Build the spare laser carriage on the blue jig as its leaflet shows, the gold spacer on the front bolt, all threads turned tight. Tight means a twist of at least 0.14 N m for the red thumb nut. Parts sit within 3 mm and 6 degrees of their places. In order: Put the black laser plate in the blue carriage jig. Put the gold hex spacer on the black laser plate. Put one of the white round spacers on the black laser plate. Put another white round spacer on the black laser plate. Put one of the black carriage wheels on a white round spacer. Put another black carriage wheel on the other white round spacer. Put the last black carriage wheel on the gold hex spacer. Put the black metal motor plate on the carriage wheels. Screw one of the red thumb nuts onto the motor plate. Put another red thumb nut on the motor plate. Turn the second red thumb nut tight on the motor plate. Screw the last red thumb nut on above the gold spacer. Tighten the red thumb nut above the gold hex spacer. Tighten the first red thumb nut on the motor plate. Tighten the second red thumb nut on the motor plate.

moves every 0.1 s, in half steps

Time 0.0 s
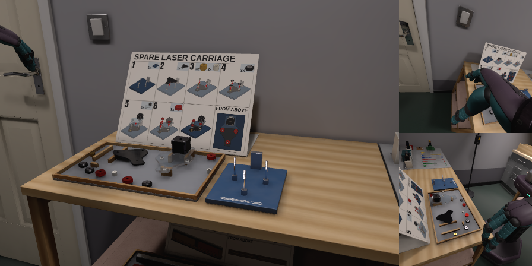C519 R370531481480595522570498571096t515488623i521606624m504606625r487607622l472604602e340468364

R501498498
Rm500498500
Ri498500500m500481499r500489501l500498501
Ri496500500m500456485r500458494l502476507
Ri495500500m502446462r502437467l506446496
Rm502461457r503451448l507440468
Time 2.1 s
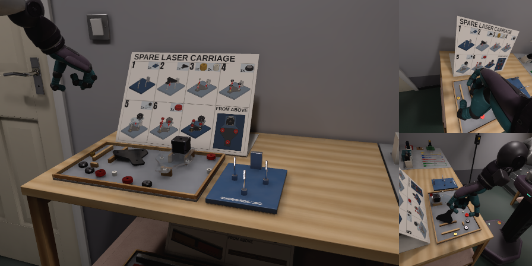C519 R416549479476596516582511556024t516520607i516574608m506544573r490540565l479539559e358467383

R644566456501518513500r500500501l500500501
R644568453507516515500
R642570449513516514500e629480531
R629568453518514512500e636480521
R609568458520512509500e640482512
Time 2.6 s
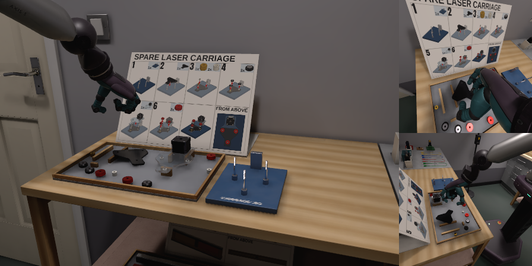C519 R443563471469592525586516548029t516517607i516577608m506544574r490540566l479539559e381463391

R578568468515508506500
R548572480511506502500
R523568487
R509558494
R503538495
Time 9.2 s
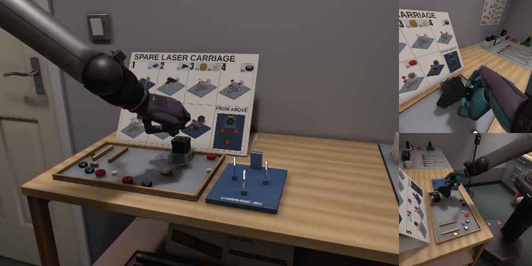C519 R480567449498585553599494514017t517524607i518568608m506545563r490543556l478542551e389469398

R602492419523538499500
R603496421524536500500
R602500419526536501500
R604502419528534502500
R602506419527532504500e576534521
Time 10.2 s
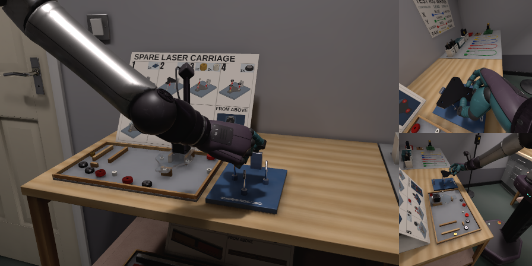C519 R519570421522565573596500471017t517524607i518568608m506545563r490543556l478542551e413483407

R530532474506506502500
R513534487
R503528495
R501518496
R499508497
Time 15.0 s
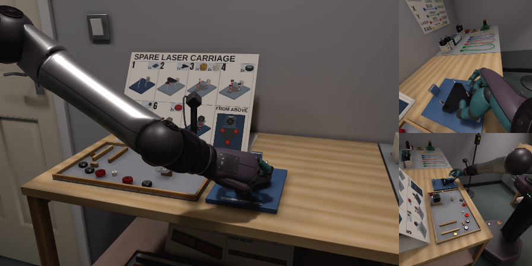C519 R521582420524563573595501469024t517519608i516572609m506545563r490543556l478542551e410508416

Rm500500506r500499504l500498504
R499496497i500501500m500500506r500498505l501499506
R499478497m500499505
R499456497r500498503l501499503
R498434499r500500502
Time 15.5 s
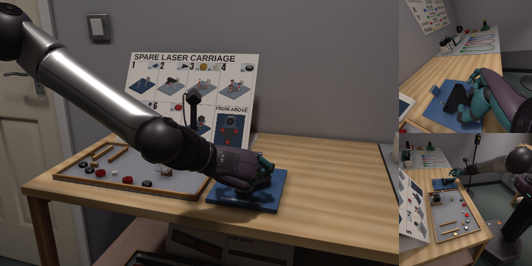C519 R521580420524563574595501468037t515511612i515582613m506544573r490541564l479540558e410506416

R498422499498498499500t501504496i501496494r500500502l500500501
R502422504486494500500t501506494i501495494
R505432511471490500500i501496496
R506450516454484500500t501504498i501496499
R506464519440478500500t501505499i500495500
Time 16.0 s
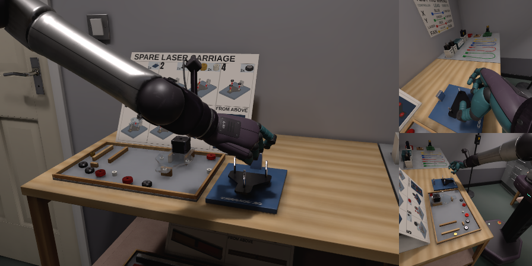C519 R521566421521572566596497473028t516517607i517576608m506543574r490540566l479539559e408491412

R508476520434474501500t501505500i500495500
R510482521433472502500i500495500e514444469
R511484522434470503500t500502500i500495500e509478487
R511488522435468506500t500502500i500495500e502520511
R509494518436470509500i500495500
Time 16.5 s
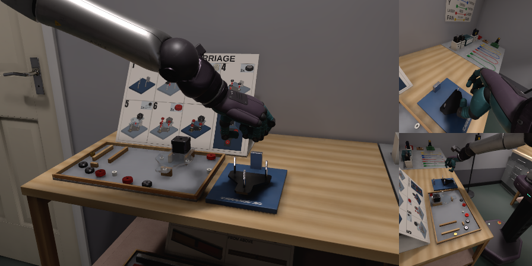C519 R522564425510594532600492495018t517523606i517568608m506543574r490540566l479539560e410482407

R507500515442472511500t501503500i501495500
R505504511452478510500t501504500i501495500
R504504508464484509500t501504500i501495500
R504504505478490507500t500504500i500495500
Rt500504500i500495500
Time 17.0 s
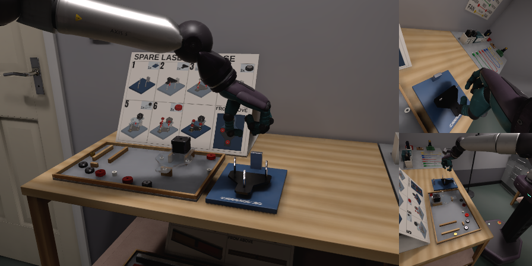C519 R523564427501600502599499511009t518528607i518560608m506543574r490540566l479539560e411491411

Rt500504500
Rt500504500
Rt500504500
Rt500504500
Rt500504500
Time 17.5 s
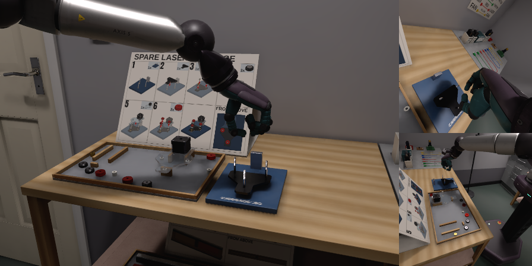C519 R523565427500600500599500512001t517534607i518557608m506543574r490540566l479539560e411492412

R498512499t500500499i500498499
R496530499i500499500
R492550502t500501499i500498499
R492562502t501505498i501495498m500500498r500500498l500500498e502532511
R492568502t500500501i500499500m500500501r499500500l501500500
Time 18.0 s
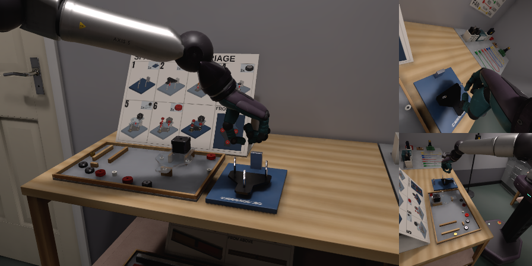C519 R523571428500600500599500513000t518537605i519555607m506543573r490540565l479539559e411494412

R492572502t500500501i500502501r500500501l500500501
R493566500l500500501
R496556499
R498538499
hold
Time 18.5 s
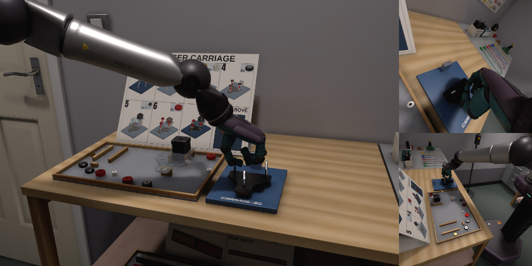C519 R521583428500600500599500512000t518537606i519557608m506543575r490540566l479539560e412499414

hold
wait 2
R499500497
R499504497
R499508497
hold
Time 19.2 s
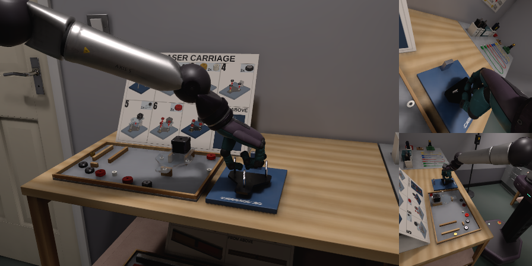C519 R521585428500600500599500513000t518537606i519557608m506543575r490540566l479539560e413500414

hold
hold
hold
R499480497
R499460497e491490499
R501432498
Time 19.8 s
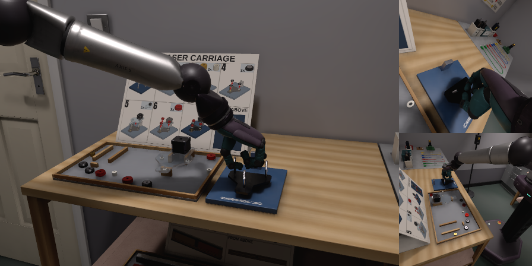C519 R521583428500600500599500512000t518537606i519557608m506543575r490540566l479539560e412499414

R502414497
R503408495
R506412495
R509434494
R509458494e501490496
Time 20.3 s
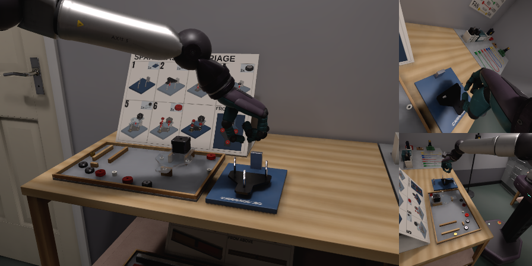C519 R522569428500600500599500513000t518537606i519557608m506543575r490540566l479539560e410492412

R507480493
hold
R502496497
hold
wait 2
Rt500499501i499502502
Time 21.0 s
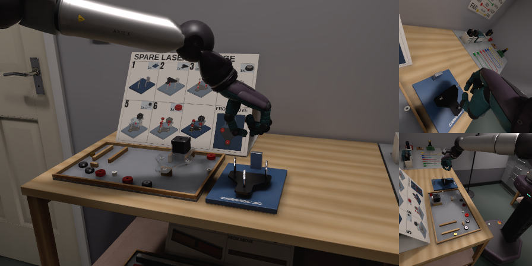C519 R523565427500600500599500512000t518537606i519557608m506543575r490540566l479539560e411492412

Rt500493508i497511511
Rt500478517i496529518
Rt498460516i496540513
Rt500464508i499533503
Rt498476499i501515498
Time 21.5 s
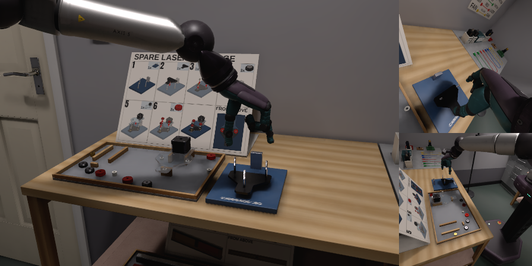C519 R523565427500600500599500513057t517499626i514599626m506543575r490540566l479539560e411492412

Rt498489497i501507498
hold
hold
R478492507502496497500t500513501i500491501
R456484518506492492500t500518502i500489502
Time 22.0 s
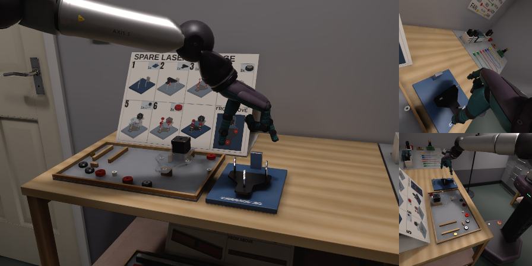C519 R523565427500600500599500513066t515492623i515603625m506543575r490540566l479539560e410492412

R420476535509482487500t500516501i500487501e423452486
R395476547514474483500t500513500i500488500e406432471
R377480556515466481500t500513500i500489500e408412454
R370484559515460481500t500514500i500489500e425398436
R367490559513458485500t500511500i500488500e446398427
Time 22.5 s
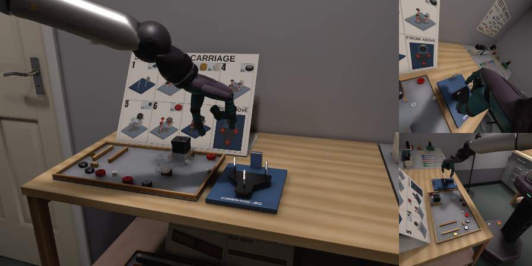C519 R506561436509599509596489527034t515515624i515584625m506543575r490540566l479539560e394478405

R365494558511456488500t500509500i500488500e448422438
R365500558507456490500t500507500i500488500
R367504559504454491500t500502499i500495499m500500499r500500499
R368506562503454492500t500502500i500495500r499500500
R369508563501452496500t501503499i501495499r500500499
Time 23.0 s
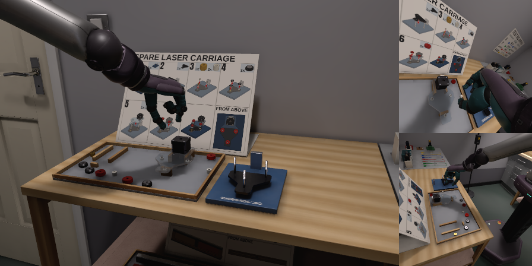C519 R477561450513597519580479556015t515526624i515568625m506543574r490540566l479539560e380470397

R372510562498452499500t501510498i501489498m500500497r500500497l500500498
R372514562496452499500t500502500i500497500m500500501r501500500l501500500
R372520562492454502500t500506499i500494499m500500499r500500499l500500499
R371524564488456504500t499496501i499505501m500500502r500500502l500500501
R373530565485456504500
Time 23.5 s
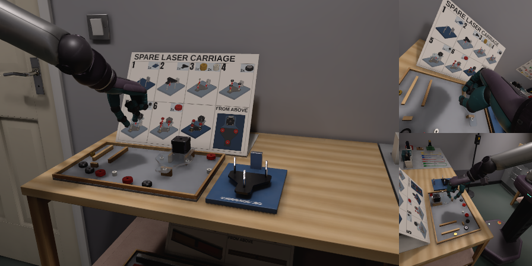C519 R451564463507598518558481579004t515533623i516560624m506543573r490540565l479539559e369471394

R375536565482458505500
R378546561479460505500
R384554559478464504500e484530516
R399562552478472504500
R418566541483480503500
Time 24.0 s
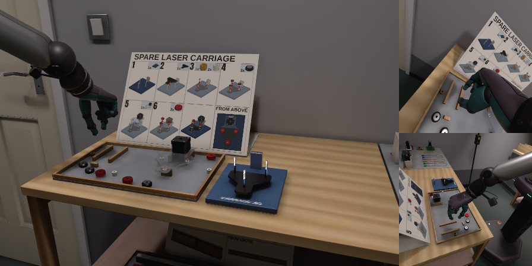C519 R427574475501600505536495593011t515528624i515565625m506543574r490540566l479539559e366475396

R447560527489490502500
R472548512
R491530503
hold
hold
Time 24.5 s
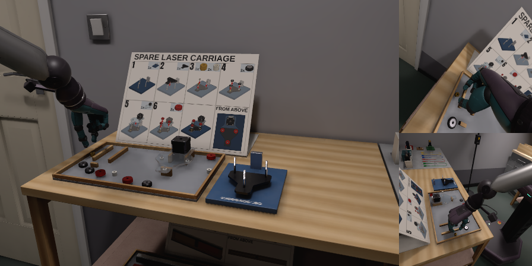C519 R420583479500600500531500595011t515528624i515565625m506543574r490540566l479539559e365480399

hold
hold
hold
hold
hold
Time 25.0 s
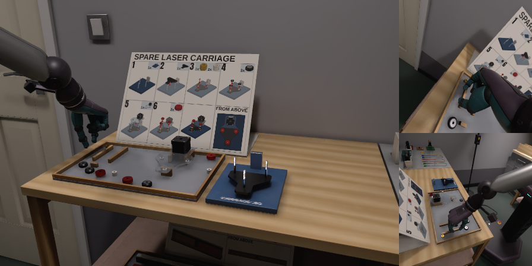C519 R420583479500600500531500595011t515528624i515565625m506543574r490540566l479539559e365480399

hold
R509488504505508506500
R520480509511516512500
R535478517520530524500e529492508
R542482519524542531500e537496513
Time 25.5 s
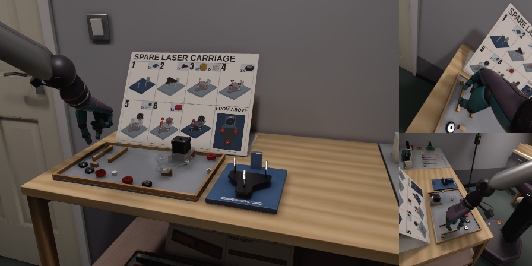C519 R423581481493600507541497591011t515528624i515565625m506543574r490540566l479539559e367479399

R547490523529548539500e544502518
R546496525528550544500e549506521
R545502526524546543500e549510524
R539510524520540538500
R524518521513528526500
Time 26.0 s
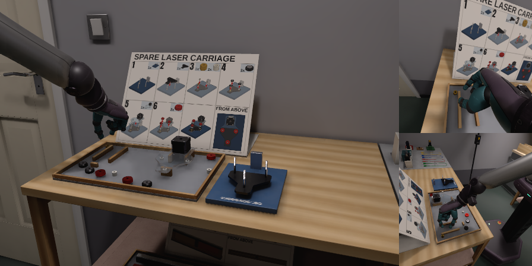C519 R431581487472592528568498573011t515528624i515565625m506543574r490540566l479539559e376480403

R509524516
R500520510503506507500
hold
hold
hold
hold
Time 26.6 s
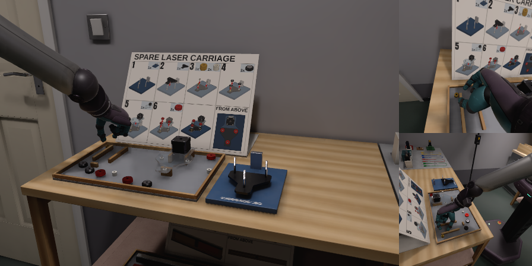C519 R431584489469590531571500570011t515528624i515565625m506543574r490540566l479539559e378483406

R497512505500492500500
R492524512500486500500
R490534515500484500500
R489536516500486500500
R489532512
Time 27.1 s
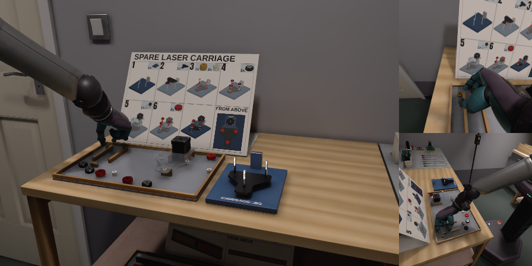C519 R430588491467590528566500575011t515528624i515565625m506543574r490540566l479539559e379488408

R492522509
R496514502
hold
hold
hold
Rt500504500i500496500
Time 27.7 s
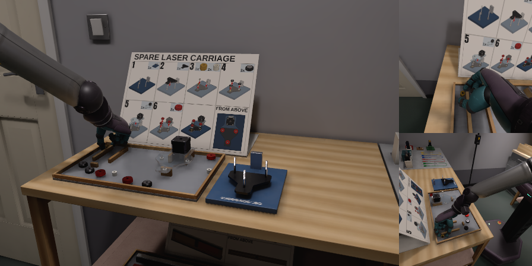C519 R429592493466590528564500576011t515528624i515565625m506543574r490540566l479539559e380490410

hold
Rt500504500i500496500
Rt500504500i501495500
Rt500504500
Rt500504500i501495500
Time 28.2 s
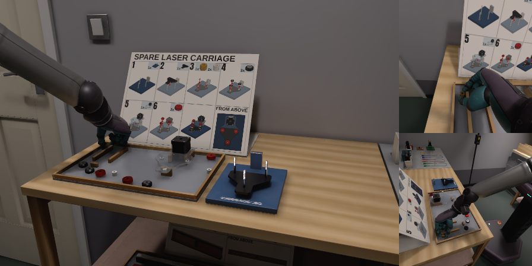C519 R429592493466590528564500576004t515533624i516559626m506543574r490540566l479539559e380490410

Rt500501499i500498499
Rt500506498i500494498m500500499r500500498l500500499
Rt500509497i501492497m500500497r500500497l501500497
Rt500506499i501496499r500500497
Rt500504499i500498499m500500497r500500497l501500497
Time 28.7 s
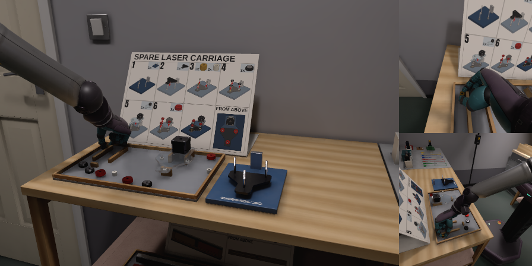C519 R429592493466590528564500576002t515534624i516558625m506543572r490540563l479539557e380490410

Rt500503499m500500497r500500497
R501498498m500500497r500501498l500501498
R501492498i501496499
R501484498
R499470497
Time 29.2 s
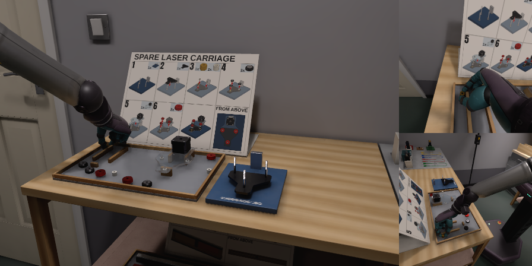C519 R429591493466590528564500576002t515533624i516558625m506543568r490541561l479540555e380490409

R499456497
R499452497
R501458498
R501472498
hold
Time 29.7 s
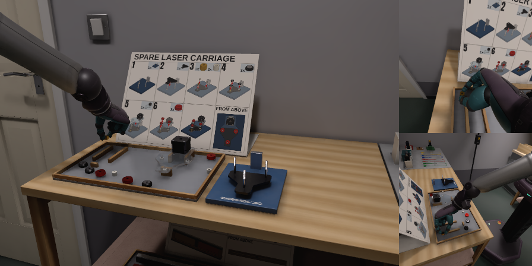C519 R428584493467590528564500576002t515533624i516558625m506543568r490541561l479540554e380484407

hold
hold
hold
R513480485500502500500
R528462473500506500500e500476486
R553444451497516498500
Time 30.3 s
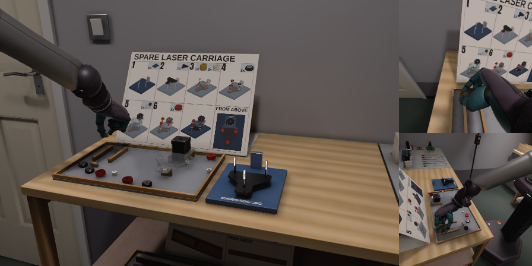C519 R430581491467590528565500576002t515533624i516558625m506543568r490541561l479540554e380482406

R574436435495526497500
R590440419491538496500
R599446413491544496500e499456470
R601456409491548496500e491470477
R600464411492550494500t501504499
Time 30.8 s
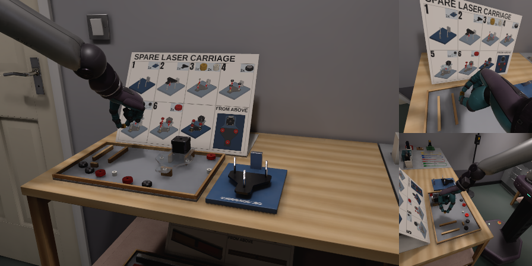C519 R447570477476592530581502558002t515533624i516558625m506543568r490541561l479540554e381473400

R597470412492550494500t501505499i500495499m500501499r499501499
R596476413493552495500t501506498i500495498m500501498r499501498l500500499e479512502
R596480413493552495500t501505499m500501498e475528512
R595484415496552495500t501506499m500500498e475540522
R594486417499552494500i501494498m500500498r500501498l500501499e479546527
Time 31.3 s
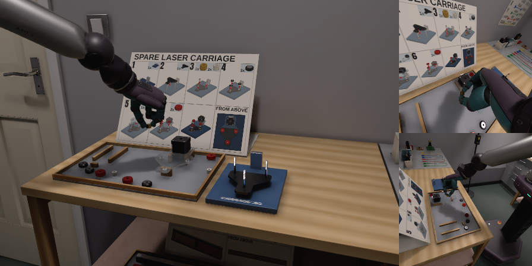C519 R467565461490594532596501526003t516534624i516558625m507545566r490542559l478540554e377474400

R595490415501552496500i501495499e487554533
R595492415502552497500t501505499i501496499
R595494415502552497500t501503499i500497499m500500501r500500501
R595496415505552496500l501499501
R595500415505552496500m500499502r500499502
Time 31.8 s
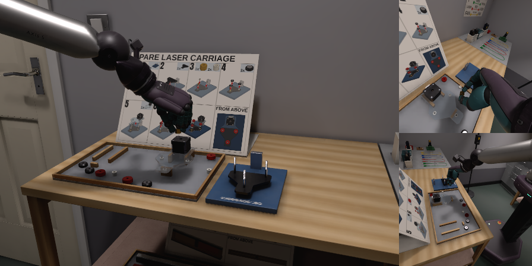C519 R484564446503594534600499494003t516534624i516558625m507545566r490542558l478541553e377484406

R596502413507552497500t500503499l501499501e534564538
R600504411507550497500e544566538
R601508409509550497500
R602514408511548498500
R597518412511542498500
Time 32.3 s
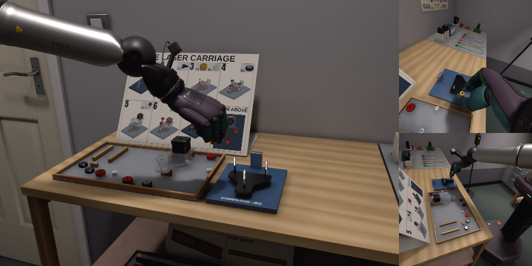C519 R506565428518592536590499457003t516533624i516558625m507544567r490541560l479540554e386495413

R588524422509534497500e574538519
R565530441507524497500
R543532459
R522534479
R510532490
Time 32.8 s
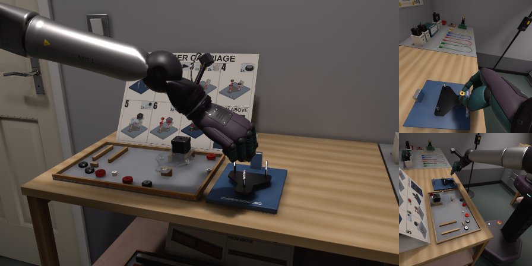C519 R519571417525590536582500443002t516533624i516558625m507544567r490541560l479540554e397500415

R503524495
hold
R499506497
hold
hold
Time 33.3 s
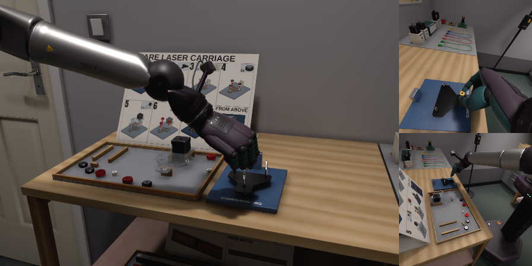C519 R520574416525590536582500443003t516533624i516558625m507544567r490541560l479540554e398501416

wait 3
R500500500
R500504500
R500510500
R498512499
R499514497
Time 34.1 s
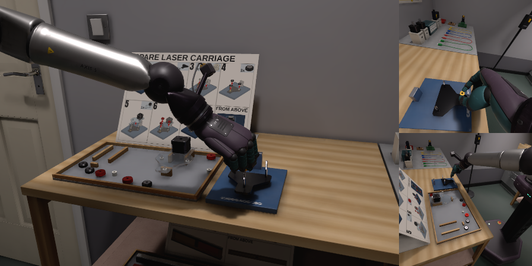C519 R519576417525590536582500443002t516533624i516558625m507544567r490541560l479540554e399502416

R499514497
R499514497
R499514497
R499514497
R499516497
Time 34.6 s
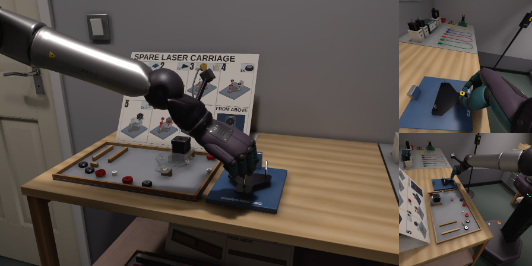C519 R519578417525590536582500443002t516534624i516559625m507544567r490541560l479540554e399503416

R501516498e502516504
R501516498
R501514498
R499514497
R499514497
